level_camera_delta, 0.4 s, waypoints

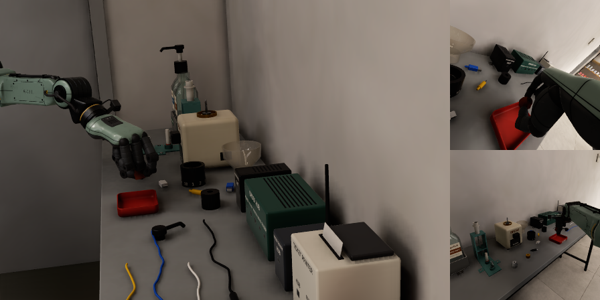R -215 459 1419, 23 96 -15, 71 -28 -65, 13, tips 23 34 129, 24 77 131, 8 54 76, -14 51 68. Camera 528, -2 27 96, 100 6 0

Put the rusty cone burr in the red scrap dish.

R494527489500505508487t500509497i502489495m500500500r500500501
